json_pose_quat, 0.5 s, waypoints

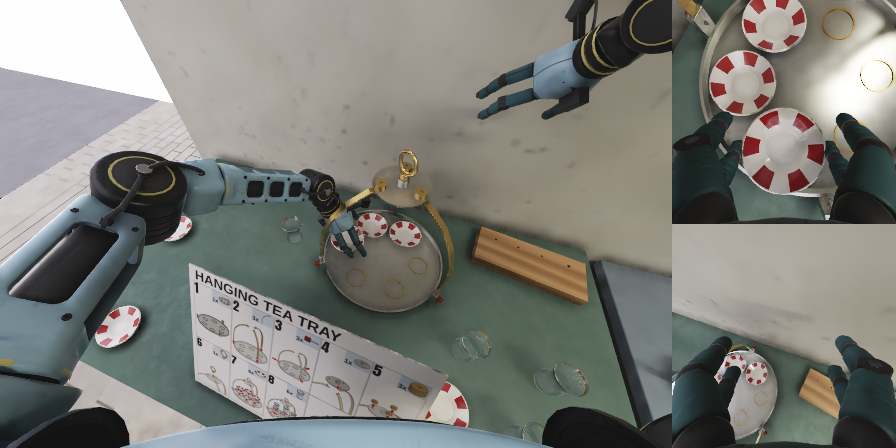R 581 -333 409, 64 0 -77, 0 -100 0, 108, tips 19 -62 131, 19 62 131, -19 59 131, -19 -59 131. L 534 -50 58, 5 -42 -91, -99 -11 0, 108, tips 18 62 131, 19 -62 131, -19 -53 133, -19 53 134. Base. Head 0 52. Camera 129 -2 634, 61 0 -79, 0 -100 0
{"right": {"position": [0.581, -0.333, 0.409], "rotation": [0.002, -0.940, -0.001, -0.341], "gripper": 0.108, "thumb": [0.019, -0.062, 0.131], "index": [0.019, 0.062, 0.131], "middle": [-0.019, 0.059, 0.131], "ring": [-0.019, -0.059, 0.131]}, "left": {"position": [0.534, -0.050, 0.058], "rotation": [0.145, 0.728, -0.650, 0.162], "gripper": 0.108, "thumb": [0.018, 0.062, 0.131], "index": [0.019, -0.062, 0.131], "middle": [-0.019, -0.053, 0.133], "ring": [-0.019, 0.053, 0.134]}, "base": [0.000, 0.000, 0.000], "head": [-0.001, 0.909]}

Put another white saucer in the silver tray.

{"right": {"position": [0.581, -0.332, 0.409], "rotation": [0.001, -0.940, -0.001, -0.341], "middle": [-0.019, 0.060, 0.132]}, "left": {"position": [0.534, -0.050, 0.038], "gripper": 0.107, "middle": [-0.019, -0.037, 0.135], "ring": [-0.019, 0.037, 0.135]}, "base": [0.000, 0.000, 0.001]}
